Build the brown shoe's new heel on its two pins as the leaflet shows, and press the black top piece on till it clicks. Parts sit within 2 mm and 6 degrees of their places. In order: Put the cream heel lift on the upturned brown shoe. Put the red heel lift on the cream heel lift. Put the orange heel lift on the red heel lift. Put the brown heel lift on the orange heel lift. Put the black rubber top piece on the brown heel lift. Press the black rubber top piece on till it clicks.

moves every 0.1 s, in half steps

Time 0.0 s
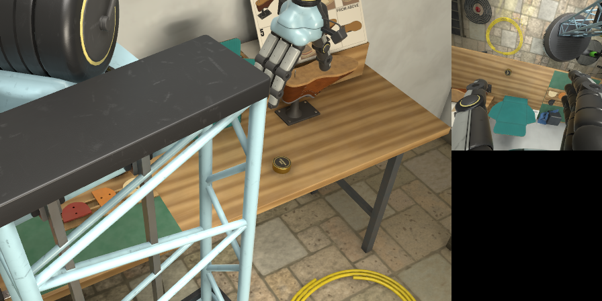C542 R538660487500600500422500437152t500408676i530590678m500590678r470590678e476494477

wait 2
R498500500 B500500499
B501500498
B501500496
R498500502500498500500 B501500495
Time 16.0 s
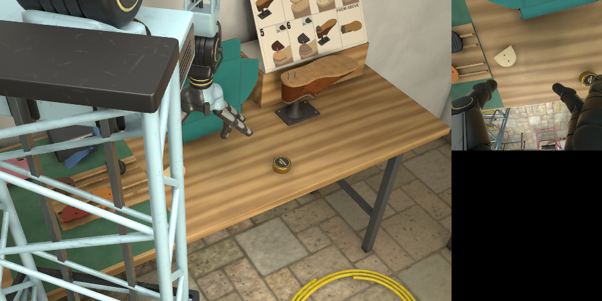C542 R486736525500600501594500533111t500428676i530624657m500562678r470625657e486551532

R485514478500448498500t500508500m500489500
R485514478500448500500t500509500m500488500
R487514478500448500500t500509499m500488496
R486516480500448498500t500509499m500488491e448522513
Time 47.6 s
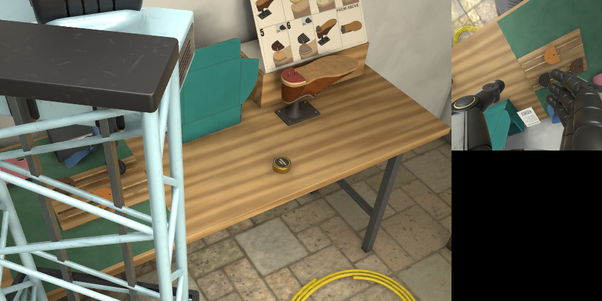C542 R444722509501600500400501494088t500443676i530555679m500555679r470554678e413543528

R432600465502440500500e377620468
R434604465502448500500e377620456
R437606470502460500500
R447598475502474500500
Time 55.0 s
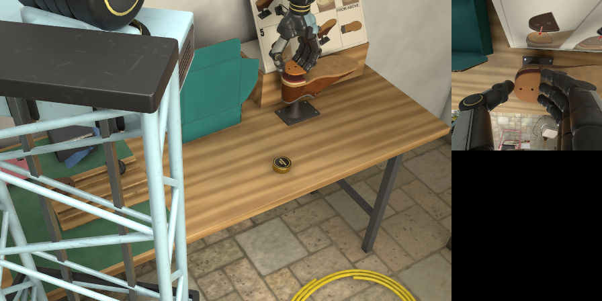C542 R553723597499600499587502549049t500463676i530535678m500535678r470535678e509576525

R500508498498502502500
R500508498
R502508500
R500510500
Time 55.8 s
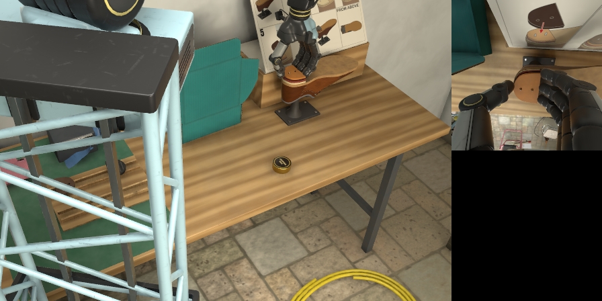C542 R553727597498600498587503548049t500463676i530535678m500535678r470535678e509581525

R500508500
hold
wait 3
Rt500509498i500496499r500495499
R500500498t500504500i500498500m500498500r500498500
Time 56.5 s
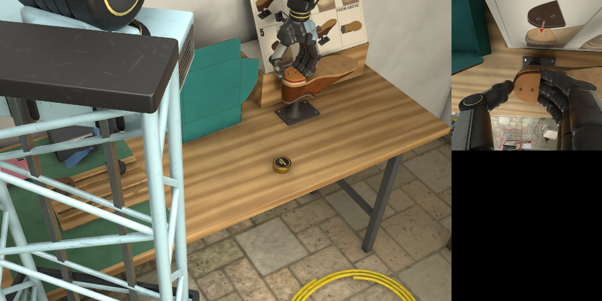C542 R553728597498600498587503548049t500463676i530535678m500535678r470535678e509582525

Rt500499500i500501500m500501500r500501500
R500500500
Rt500499500i500501500m500501500r500501500
Ri500501500m500501500r500501500
Rt500498500i500503500m500503500r500503500
Rt500496500i500504500m500504500r500504500
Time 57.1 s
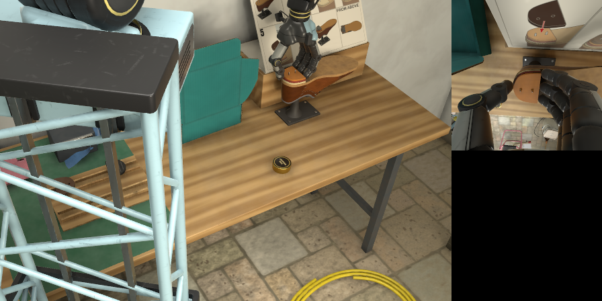C542 R553728597498600498587503548054t500460676i530537678m500537678r470537678e509582525

Rr500503500
Rr500502500
R498488498t500498500i500502500m500502500r500502500
R495468493t500495500i500505500m500505500r500506500
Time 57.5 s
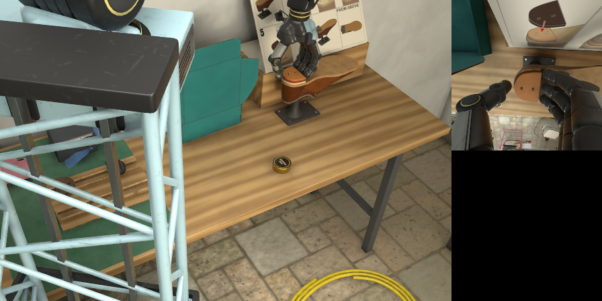C542 R553727596498600498587503548060t500457676i530540678m500540678r470540678e509581525

R486446484500498500500t500492500i500509500m500509500r500509500
R474434464500492500500t500489500i500511500m500511500r500511500
R464426451500488500500t500489500i500511500m500511500r500510500e443386523
R455422442498480500500r500507500e420382522
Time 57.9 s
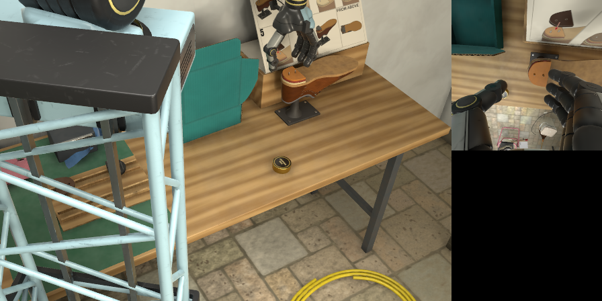C542 R547713588498600499584502554082t500447676i530552678m500552678r470552678e504560527

R446418436498470500500e441376504
R441418430498458500500
R437422423498448502500
R428428422498442502500
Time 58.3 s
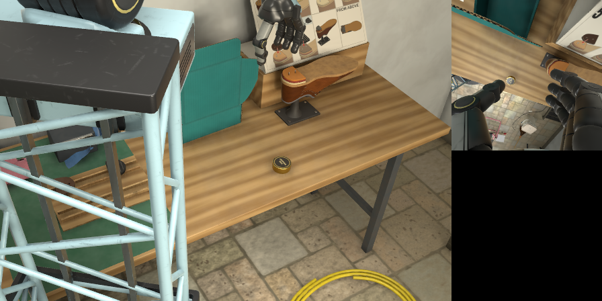C542 R534695573500600499562501579087t500444676i530554678m500554678r470554678e496533525

R417436423498442502500
R411444422498442500500
R409452422498440500500
R405462423498440502500
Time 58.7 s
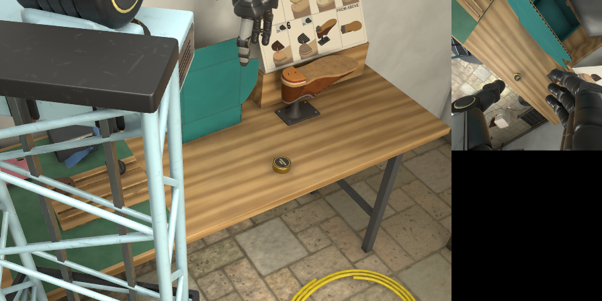C542 R515684556501600499522500598087t500444676i530554678m500554678r470554678e491511517

R401472424498442502500
R397484426496442501500
R392494429498442502500
R392504433498442500500
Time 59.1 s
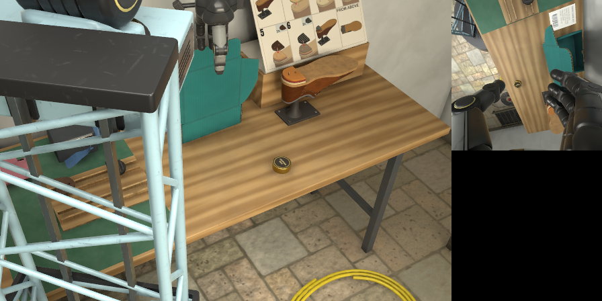C542 R493681540501600499478501598087t500444676i530554678m500554678r470554678e484501513

R392514433498442500500
R389526439498442502500
R390534443498442502500
R394544448500442500500
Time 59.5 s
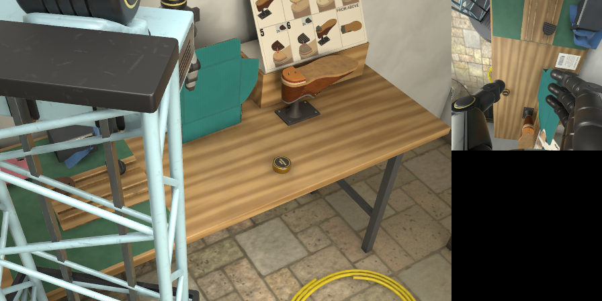C542 R469687527501600499439502579087t500444676i530554678m500554678r470554678e468502517

R394552450500442500500
R393558456500442500500
R396564460500442500500
R400570463500442500500
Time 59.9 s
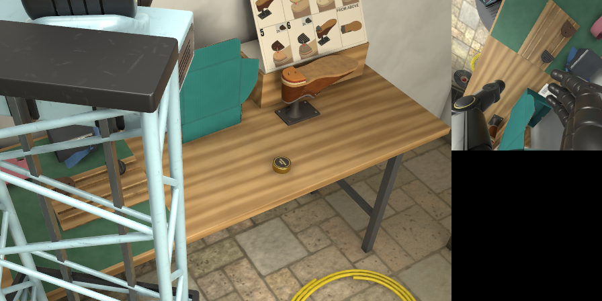C542 R447700518502600499411502545087t500444676i530554678m500554678r470554678e442514524

R401574467500442502500
R403578471500442502500
R407584474500442500500
R410588476500444500500
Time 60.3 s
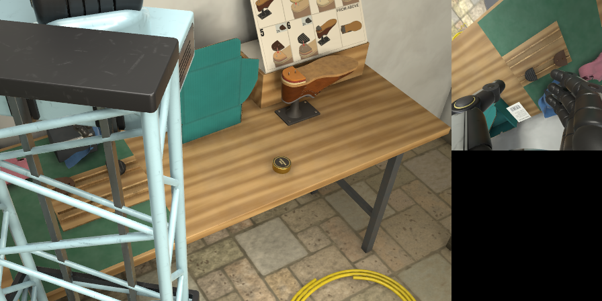C542 R426718512501600499400501503087t500444676i530554678m500554678r470554678e413532525

R412590478500444500500e382594476
R416592483502444500500
R419594485502448502500
R421596488500458502500
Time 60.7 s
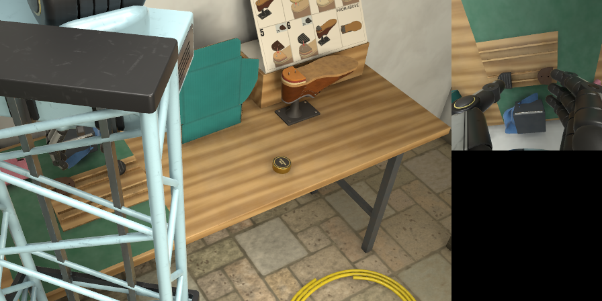C542 R410736509501600500405501467087t500444676i530554678m500554678r470554678e389553519

R424596492500468500500
R436588494502480500500
R448574495502490500500
R466556498
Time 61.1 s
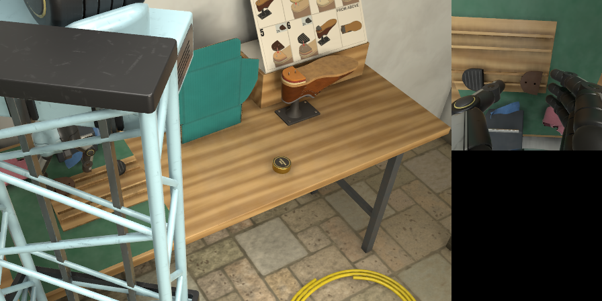C542 R395756508502600500413501451087t500444676i530554678m500554678r470554678e378571512

R480540501
R490522501502500502500
hold
hold
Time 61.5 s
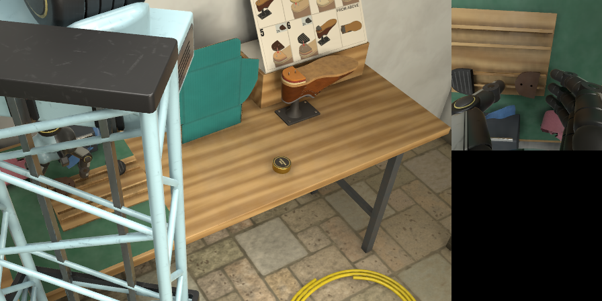C542 R393761508501600500413501451087t500444676i530554678m500554678r470554678e376577511

hold
hold
R500508502t500503500i500497500m500497500r500497500
R500516502502500500500t500506500i500494500m500494500r500493500
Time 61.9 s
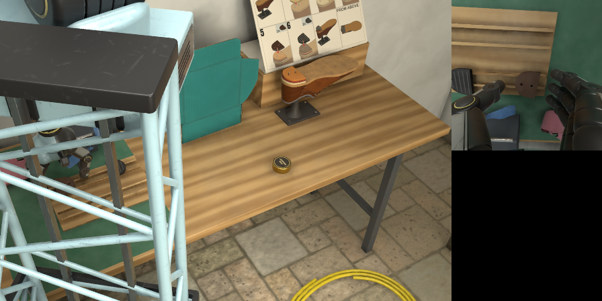C542 R393762508501600500413501451085t500445676i530553678m500553678r470553678e376577511

R502520500t500510500i500490500m500490500r500490500
R502516500t500512500i500489500m500489500r500489500
R502512500t500512500i500488500m500488500r500488500
R500508500t500512500i500488500m500488500r500488500
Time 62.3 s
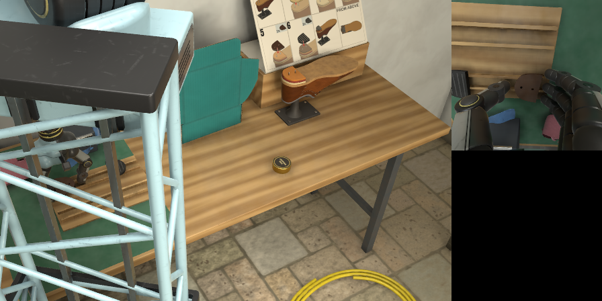C542 R393765508501600501413501451061t500456676i530541678m500541678r470540678e375581510

Rt500501500i500499500m500499500r500499500
Rt500504500i500498500m500498500r500498500
R502500500t500501500i500499500m500499500r500499500
Rt500505500i500495500m500495500r500495500
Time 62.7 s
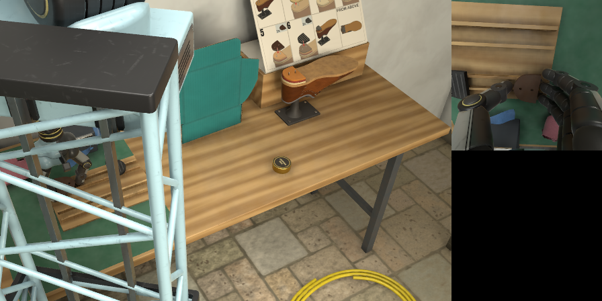C542 R393765508501600501413501451054t500460676i530537678m500537678r470537678e375582510

Rt500505500i500495500m500495500r500495500
Rt500503500i500499500m500499500r500499500
Rt500507498i500498499m500497499r500498499
Rt500511497i500496499m500495499r500496499
R500496500i500495499r500495499
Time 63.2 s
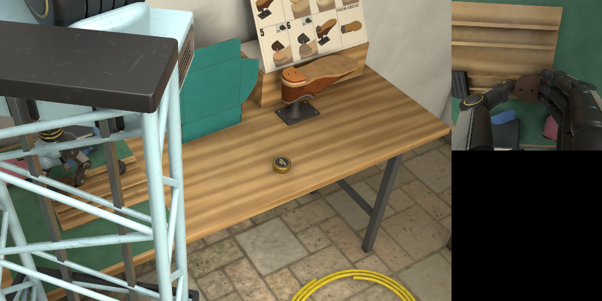C542 R393765508501600501413501451048t500463676i530535678m500535678r470534678e375582510

R504476499t500511498i500494499m500494499r500494499
R514450500500502500500
R538424503500508500500
R562408504500514500500
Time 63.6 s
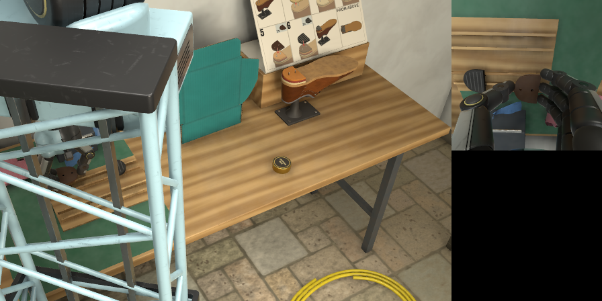C542 R398753508501600501411502455047t500464676i530534678m500535678r470534678e377572512

R580402508500526500500
R587402511500540500500
R593406514498550500500
R597410517498558500500
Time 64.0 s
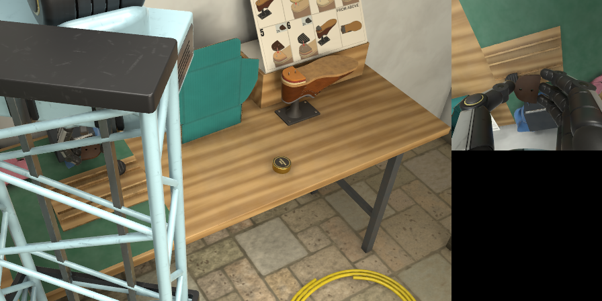C542 R414734510501600501402501479047t500464676i530534678m500535678r470534678e392552521

R600414521498562500500
R600416523498562500500
R599422527498560500500
R599428529498558500500
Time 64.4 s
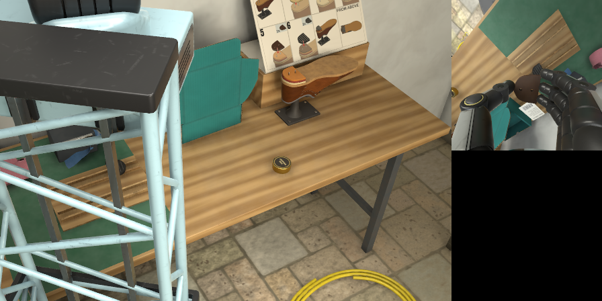C542 R438715516502600500404501529047t500464676i530534678m500535678r470534678e421533528

R599434533500556500500
R599438533500556500500
R600442537498556502500
R603444544498558502500
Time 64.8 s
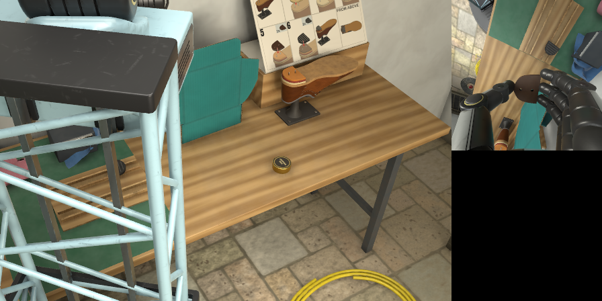C542 R457703522501600500422501562047t500464676i530534678m500535678r470534678e451518527

R607448548500558500500
R608454551500558500500
R608460556500560500500
R611466561500560500500
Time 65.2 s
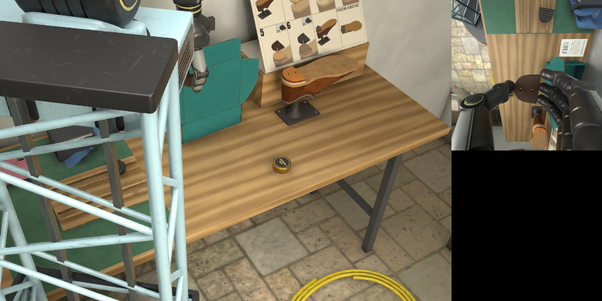C542 R483692535501600499461501592047t500464676i530534678m500535678r470534678e476509520

R610472567500560500500
R608480569500560500500
R607490573500560500500
R607498577500560500500
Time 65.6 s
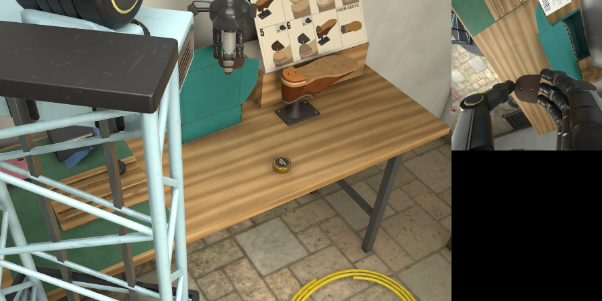C542 R506688550500600498506502600047t500464676i530534678m500535678r470534678e490509516

R604506580502560500500
R598516581502560500500
R596526583502560498500
R590536586502560498500
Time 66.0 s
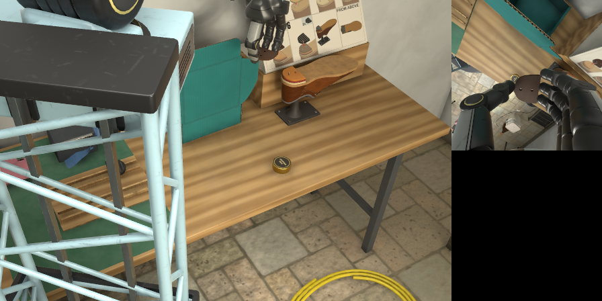C542 R528692568499600499550502587047t500464676i530534678m500535678r470534678e497521520

R585546588502558498500
R581554587502556500500
R572564584502548498500e525616523
R563572577502538498500e543622510
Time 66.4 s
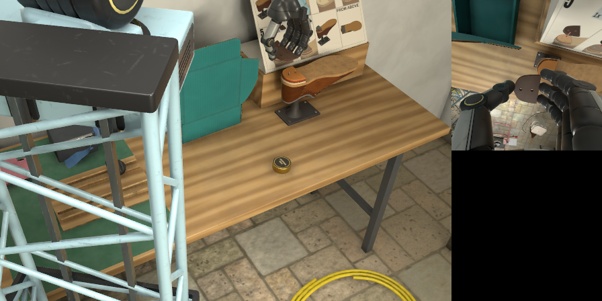C542 R544704587498600499579502561047t500464676i530534678m500535678r470534678e500544526

R552576565502528498500e546622500
R542574552502516498500e535616496
R525566538504506499500e516598500
R511554522504502499500
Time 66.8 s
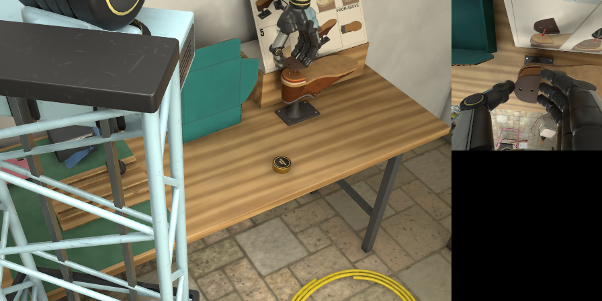C542 R552719597498600499585502552047t500464676i530534678m500535678r470534678e508570526

R503536508
R502518500
hold
R498500500
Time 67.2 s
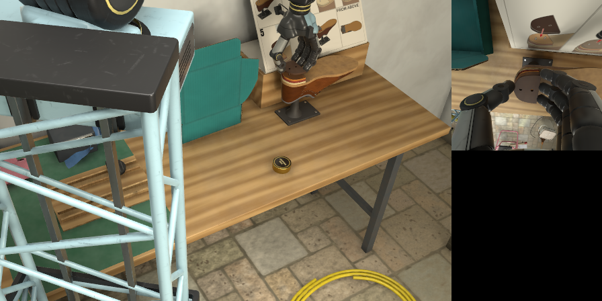C542 R553722597499600500586501552047t500464676i530534678m500535678r470534678e508575526

hold
hold
hold
R502504498498502500500
R502508498496502501500
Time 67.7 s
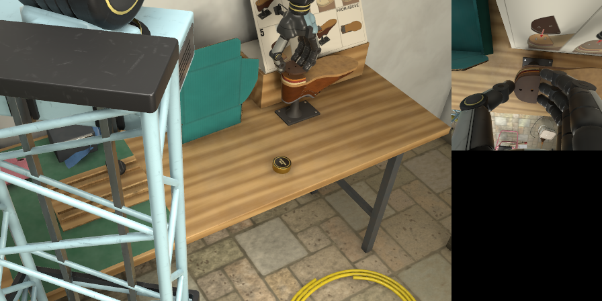C542 R553723597499600500586501551047t500464676i530534678m500535678r470534678e508575526

R500510498
R502508500
R500508500
R500510500
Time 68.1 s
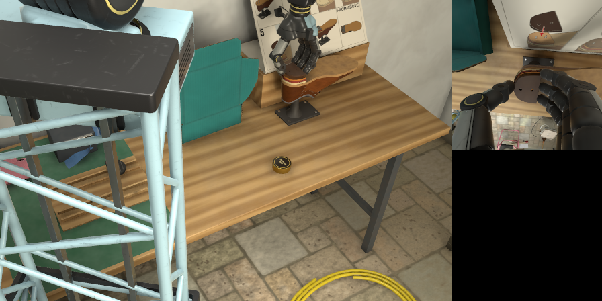C542 R553725597498600498586503551047t500464676i530534678m500535678r470534678e508579525

R500510500
R500510500
hold
hold
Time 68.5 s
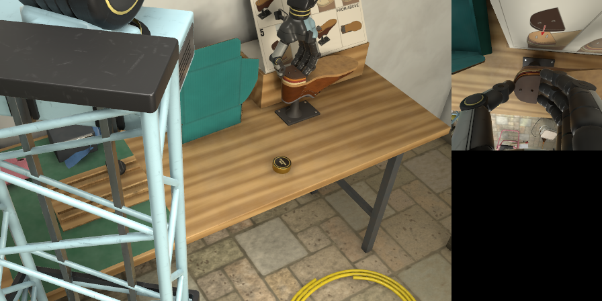C542 R553727597498600498586503551047t500464676i530534678m500535678r470534678e508581525

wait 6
R500498500t500506499i500497500m500496500r500497500
Rt500501500i500499500m500499500r500499500
Rt500499500i500501500m500501500r500501500
hold
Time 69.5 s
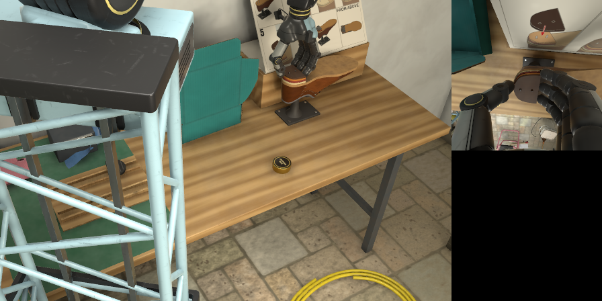C542 R553726597498600498586503551050t500462676i530535678m500536678r470535678e508581525

Rt500499500i500501500m500501500r500501500
Ri500501500m500501500r500501500
Rt500496500i500504500m500504500r500504500
Rt500494500i500505500m500505500r500505500
Rt500495500m500504500
Rt500497500i500502500m500502500
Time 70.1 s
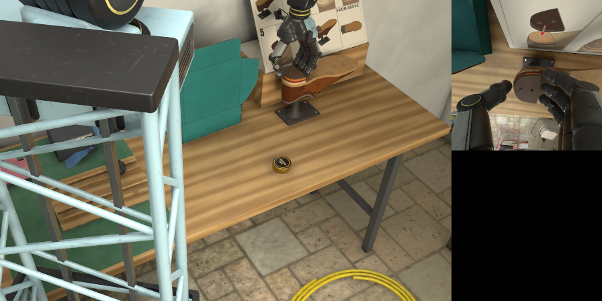C542 R553726597498600498586503551059t500457676i530540678m500540678r470539678e508581525

R498496498i500501500r500502500
R497482490t500496500i500504500m500504500r500505500
R495470477t500493500i500508500m500508500r500508500
R486468452500494500500t500490500i500511500m500511500r500510500
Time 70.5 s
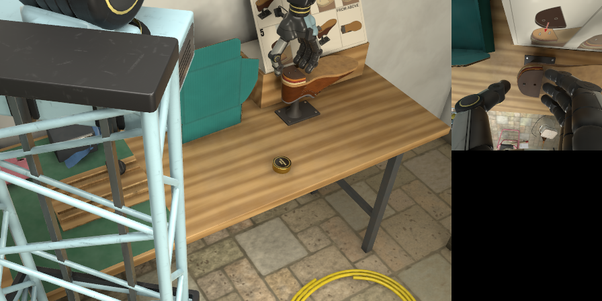C542 R552722594498600499586502552068t500454676i530545678m500545678r470545678e508574526

R475474426500486500500t500489500i500511500m500511500r500511500
R464478408500470500500
R456482401498456500500
R452486403498446500500
